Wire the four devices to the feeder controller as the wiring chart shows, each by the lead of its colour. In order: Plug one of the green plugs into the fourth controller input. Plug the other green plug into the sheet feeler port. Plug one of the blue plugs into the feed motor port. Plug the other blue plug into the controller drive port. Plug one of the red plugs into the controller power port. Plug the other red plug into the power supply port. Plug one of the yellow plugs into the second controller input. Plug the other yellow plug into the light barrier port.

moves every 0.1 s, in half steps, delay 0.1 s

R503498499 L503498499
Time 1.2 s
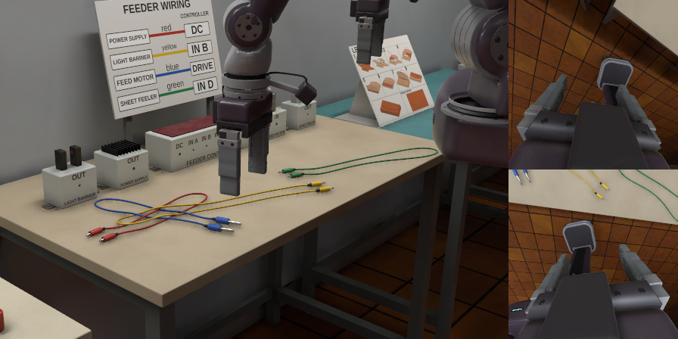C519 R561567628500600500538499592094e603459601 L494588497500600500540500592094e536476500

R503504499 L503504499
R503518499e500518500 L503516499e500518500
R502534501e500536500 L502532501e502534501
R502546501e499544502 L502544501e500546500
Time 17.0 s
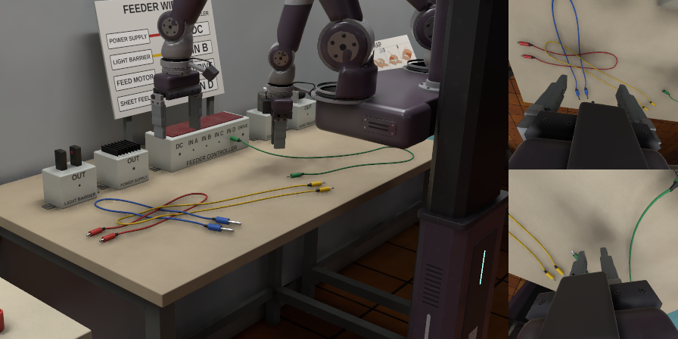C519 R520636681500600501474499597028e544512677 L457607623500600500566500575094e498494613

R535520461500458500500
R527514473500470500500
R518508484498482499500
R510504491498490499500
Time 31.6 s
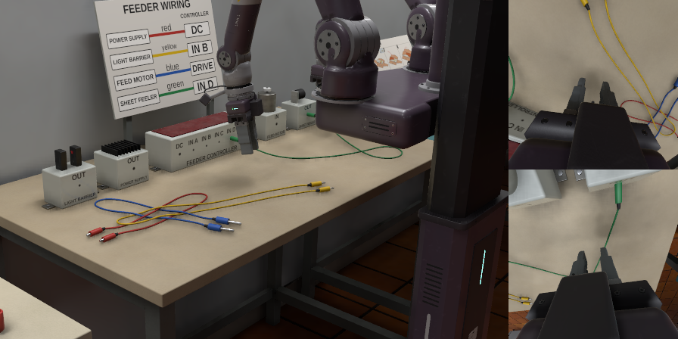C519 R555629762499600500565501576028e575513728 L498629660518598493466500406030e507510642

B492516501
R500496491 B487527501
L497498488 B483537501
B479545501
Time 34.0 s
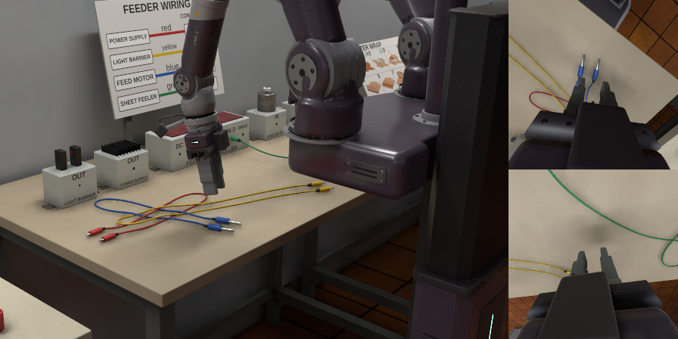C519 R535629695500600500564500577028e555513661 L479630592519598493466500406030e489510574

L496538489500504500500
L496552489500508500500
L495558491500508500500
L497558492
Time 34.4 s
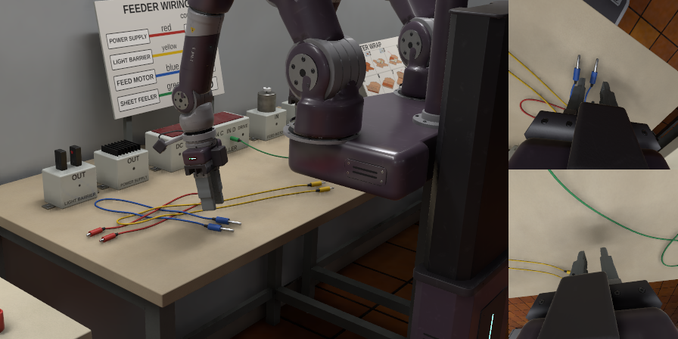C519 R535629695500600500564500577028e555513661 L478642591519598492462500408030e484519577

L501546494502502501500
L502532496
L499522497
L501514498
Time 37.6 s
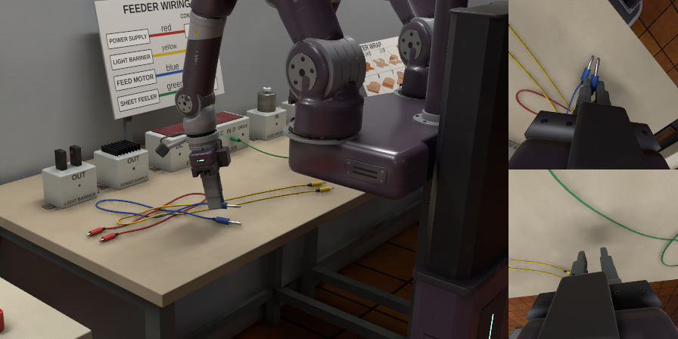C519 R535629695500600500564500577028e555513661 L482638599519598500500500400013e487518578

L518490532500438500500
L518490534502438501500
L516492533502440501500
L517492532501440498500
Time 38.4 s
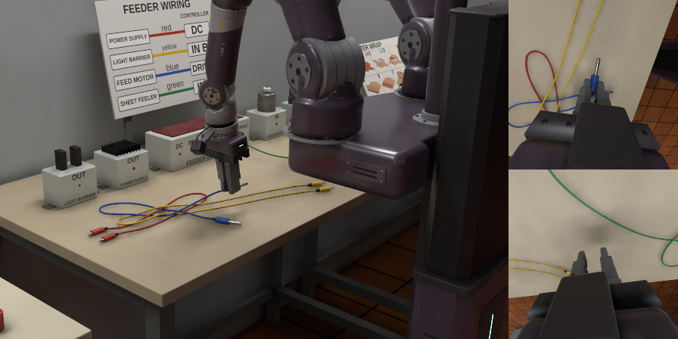C519 R535629695500600500564500577028e555513661 L489635613511598514578500438013e496514583

L515490531497440503500
L515492531497438503500
L515490531499438502500
L516490529500440500500
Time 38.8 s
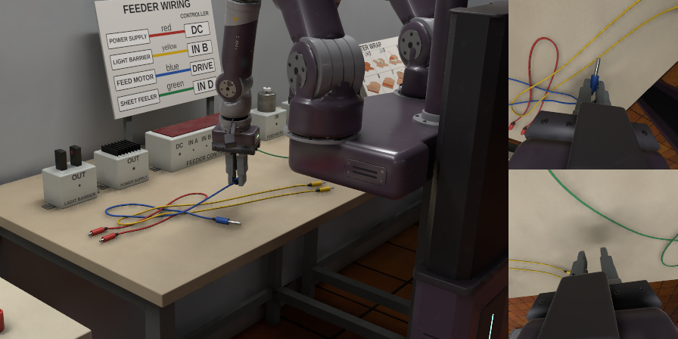C519 R535629695500600500564500577028e555513661 L493633621502599515599500486013e500511590

L515492526502446501500
L513492525502452501500
L511492525503456499500
L509492519503462499500
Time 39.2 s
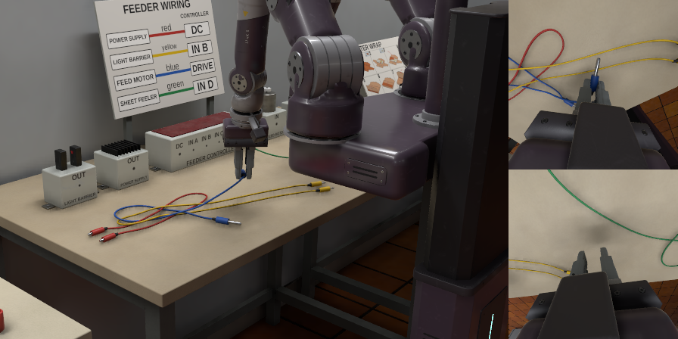C519 R535629695500600500564500577028e555513661 L495632626497599515598500519013e504509596

L508492517503470499500
L511492516502472501500
Re499502502 L510492517499468502500e522504505
L509492524499460502500e525504503
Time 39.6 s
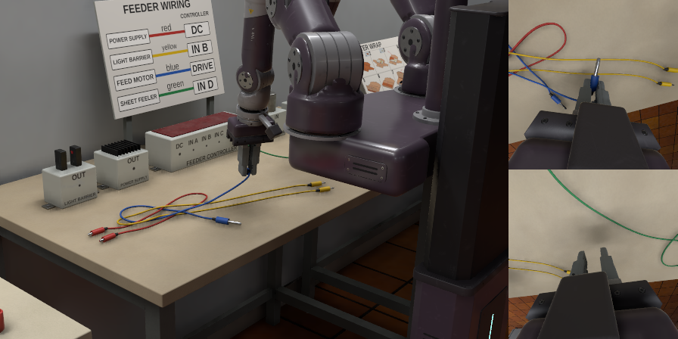C519 R535629695500600500564500577028e555512661 L497631630494598518592499539013e507509599

L515488524499444502500
L522478523500434500500
L530480520497432497500
L525490513499452497500
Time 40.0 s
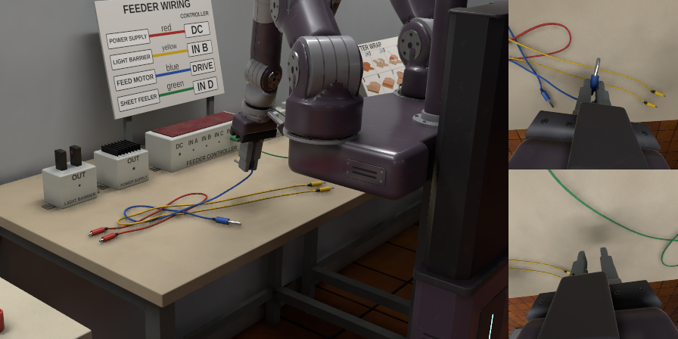C519 R535629695500600500564500577028e555513660 L499629636486598516573499568013e513509599

L511498505501478498500
L500500500501490498500
hold
hold
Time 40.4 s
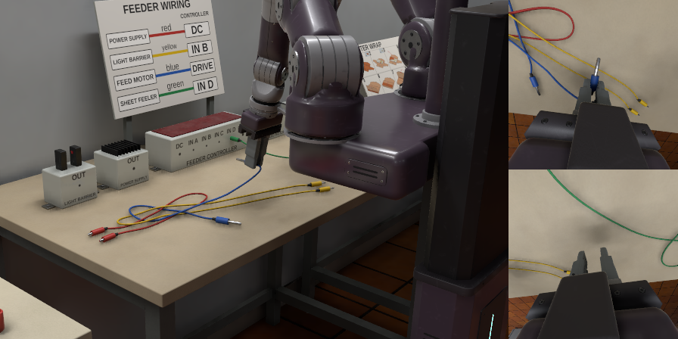C519 R535629695500600500564500577028e555513660 L500629637486598514566499575013e514510600

hold
hold
hold
hold
L499498493
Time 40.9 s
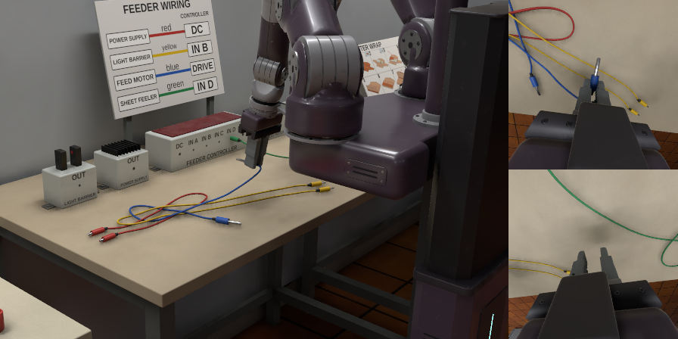C519 R535629695500600500564500577028e555513660 L500629637486598514566499575013e514510600

L498498490
hold
hold
hold
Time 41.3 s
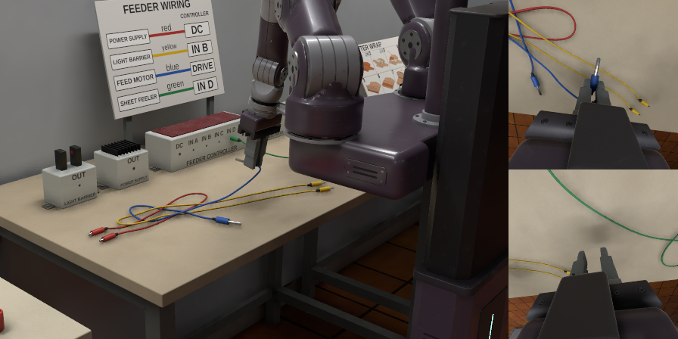C519 R535629695500600500564500577028e555513660 L500629636486598514566499575013e514509600

B500499500
B502494500
B504485500
L502500501 B506476500
B509467500
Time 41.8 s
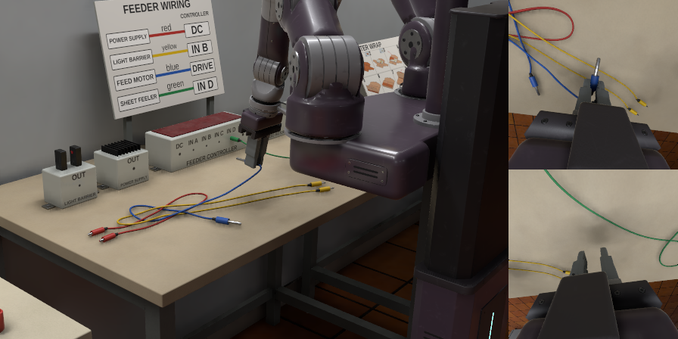C519 R537629698500600500564500577028e558513666 L502629639486598515566498575013e516509605

B511460500
B513454500
B514448500
B515443500
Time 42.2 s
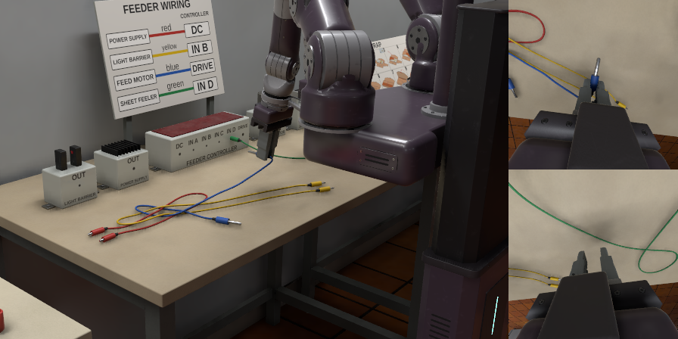C519 R547629719500600500564500577028e567513685 L511629660486598514566498575013e525509624

B516439500
B517437500
B517436500
B517436500
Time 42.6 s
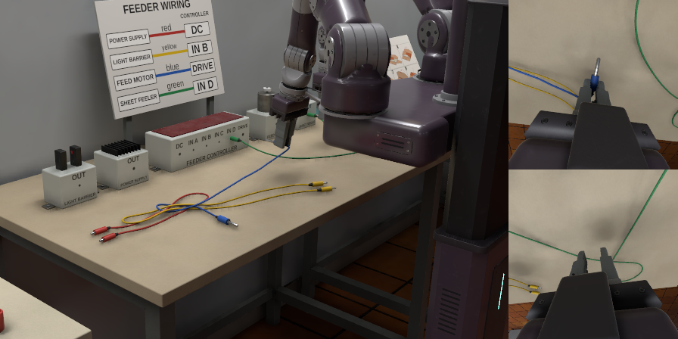C519 R559629745500600500564500577028e579513711 L524629686486598514566499575013e538509650

B517437500
B517440500
B516444500
B514449500
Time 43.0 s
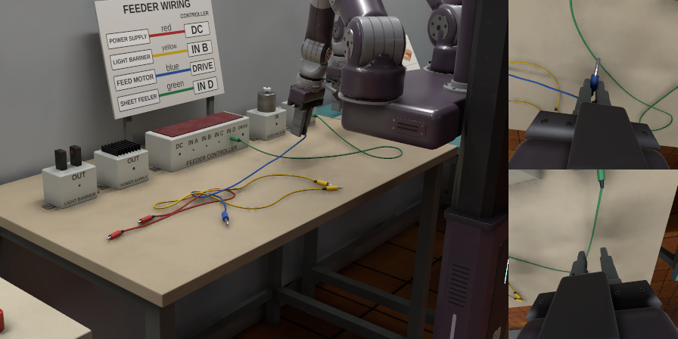C519 R571629770500600500564500577028e591513736 L536629712486598514566499575013e549509675

B512455500
B510462500
B508469500
B506478500
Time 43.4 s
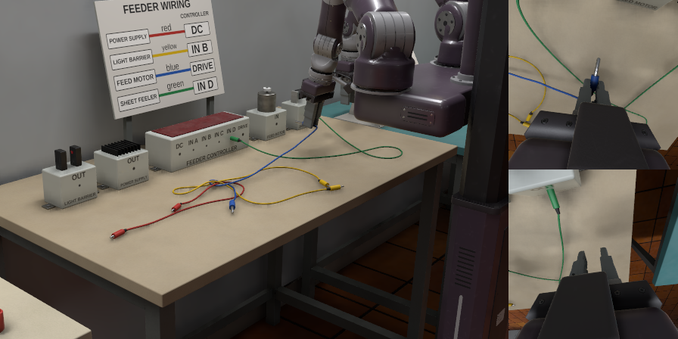C519 R579629786500600500564501577028e599513752 L543629728486598514566499575013e557509691

B503487500
hold
hold
hold
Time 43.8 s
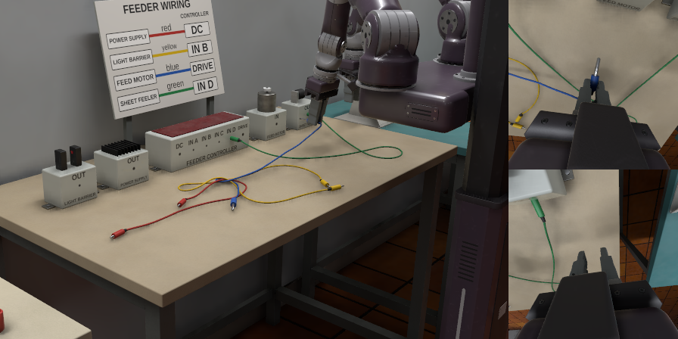C519 R580629789500600500564500577028e600513755 L545629731486598514566499575013e558509694

hold
hold
L497504507
L490508513
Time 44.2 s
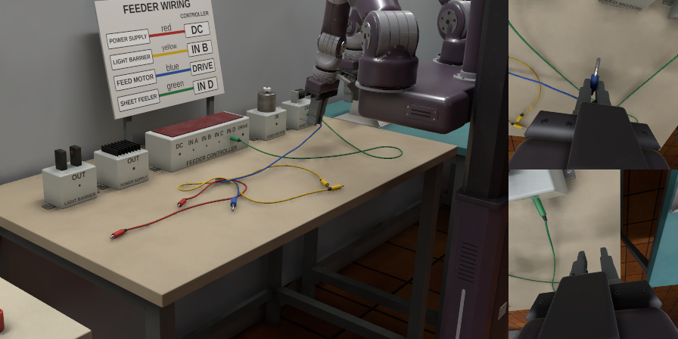C519 R580629789500600500564500577028e600513755 L544629731486598514566499575013e558510694

L481516527
L472522542500500500500
L469528550
L469530554
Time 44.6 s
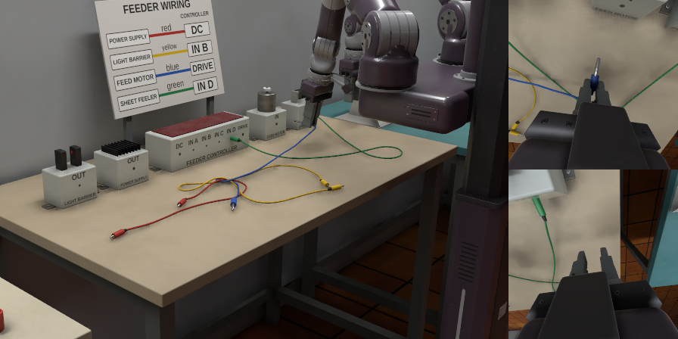C519 R580629789500600500564500577028e600513755 L540634738486598513565499576013e555518698

L468526551501498503500
L469522545
L476512529502500501500
L485504515
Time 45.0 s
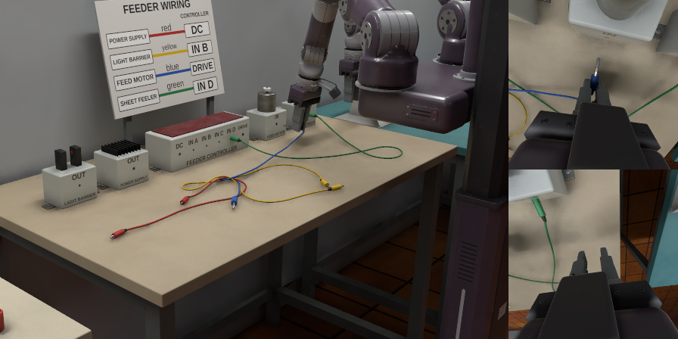C519 R580629789500600500564500577028e600513755 L533640750485598513565500576013e552528701

L490500507
hold
hold
hold
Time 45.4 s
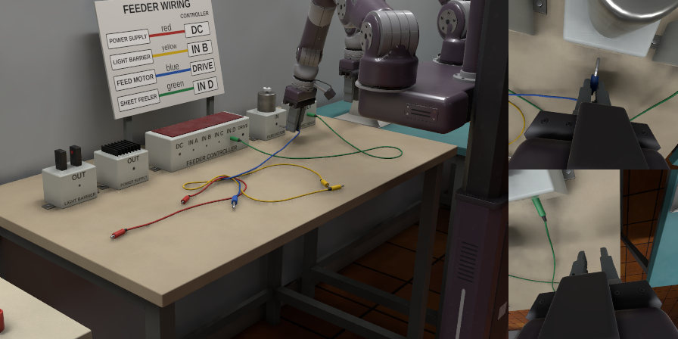C519 R580629789500600500564500577028e600513755 L531640751485598513565500576013e551529702

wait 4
L501498498
L502498501
L503498503
hold
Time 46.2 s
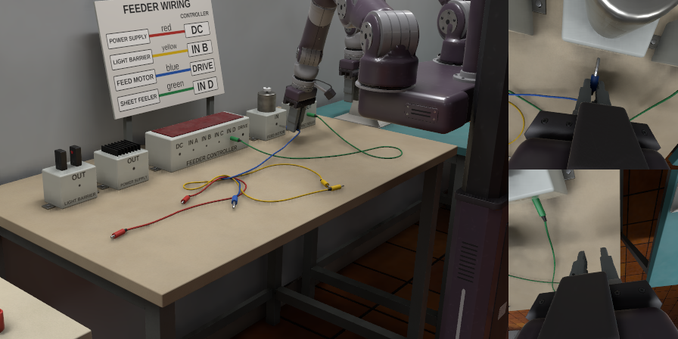C519 R580629789500600500564500577028e600513755 L532640752485598513565500576013e552529702

hold
hold
L501488498
L501478498
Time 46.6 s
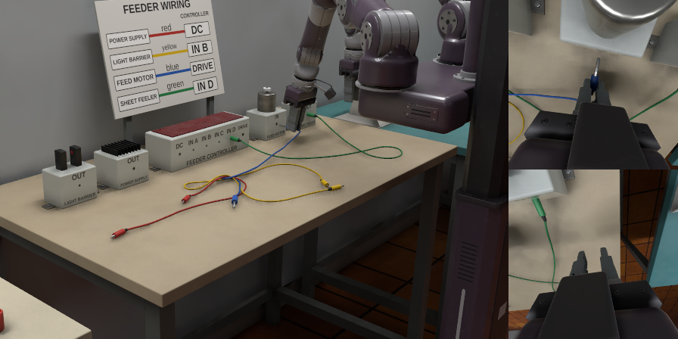C519 R580629789500600500564500577028e600513755 L532638752485598513565500576013e552529702

L501474498
L500474496
L500474496
L502482495
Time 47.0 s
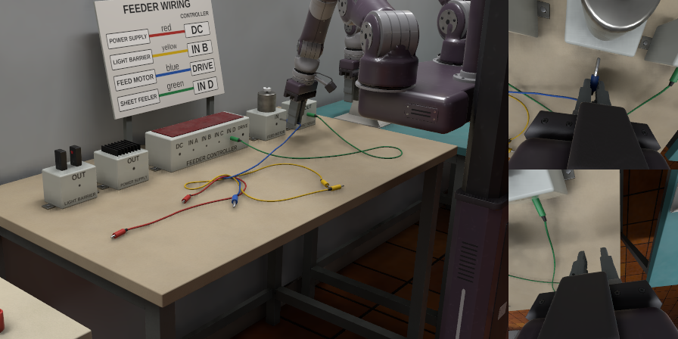C519 R580629789500600500564500577028e600513755 L532633752485598513565500576013e552524700

L502492496
hold
hold
L500500496496500505500
L498504495490500509500
